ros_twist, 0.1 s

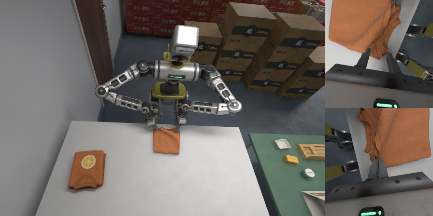R 300 -107 834, 22 41 -89, 97 0 24, 5. L 298 36 860, 21 -18 -96, -98 -6 -20, 47. Base. Camera 938 -182 1892, -62 9 -78, 2 99 10

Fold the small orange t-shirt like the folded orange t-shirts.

right_twist: {linear: {x: 0.000, y: 0.000, z: 0.000}, angular: {x: 0.00, y: 0.00, z: 0.00}}
right_gripper: {position: 0.002}
left_twist: {linear: {x: -0.021, y: -0.007, z: -0.043}, angular: {x: 0.05, y: -0.02, z: 0.59}}
left_gripper: {position: 0.048}
cmd_vel: {linear: {x: 0.000, y: 0.000}, angular: {z: 0.00}}
